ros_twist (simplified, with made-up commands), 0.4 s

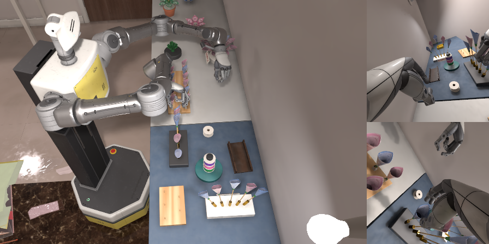R 450 181 204, 12 -38 -92, 90 42 -5, 47, tips 13 19 134, 26 82 136, 7 82 135, -11 44 71. L 621 366 244, -4 -33 -94, -64 73 -24, 4, tips 17 -36 122, 18 -65 124, 7 -47 80, -11 -44 71. Base. Camera 811 -779 1397, -20 57 -79, 96 29 -3

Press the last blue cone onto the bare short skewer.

right_twist: {linear: {x: 0.010, y: -0.041, z: -0.098}, angular: {x: -0.01, y: 0.00, z: 0.00}}
right_gripper: {position: 0.047}
right_thumb: {thumb_x: 0.000, thumb_y: 0.000, thumb_z: 0.000}
right_index: {index_x: 0.000, index_y: 0.000, index_z: 0.000}
right_middle: {middle_x: 0.000, middle_y: 0.000, middle_z: 0.000}
right_ring: {ring_x: 0.000, ring_y: 0.000, ring_z: 0.000}
left_twist: {linear: {x: 0.000, y: 0.000, z: 0.000}, angular: {x: 0.00, y: 0.00, z: 0.00}}
left_gripper: {position: 0.004}
left_thumb: {thumb_x: 0.000, thumb_y: 0.000, thumb_z: 0.000}
left_index: {index_x: 0.000, index_y: 0.000, index_z: 0.000}
left_middle: {middle_x: 0.000, middle_y: 0.000, middle_z: 0.000}
left_ring: {ring_x: 0.000, ring_y: 0.000, ring_z: 0.000}
cmd_vel: {linear: {x: 0.000, y: 0.000}, angular: {z: 0.000}}
